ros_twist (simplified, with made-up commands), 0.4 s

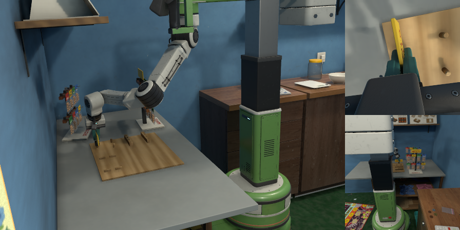R 791 -148 863, 2 -34 -94, -100 -3 -1, 8. Base. Camera 899 1550 1459, -29 -91 -29, -95 31 -6

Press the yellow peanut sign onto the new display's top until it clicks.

twist: {linear: {x: 0.003, y: -0.014, z: 0.197}, angular: {x: 0.00, y: -0.01, z: -0.08}}
gripper: {position: 0.000}
cmd_vel: {linear: {x: 0.000, y: 0.000}, angular: {z: 0.000}}
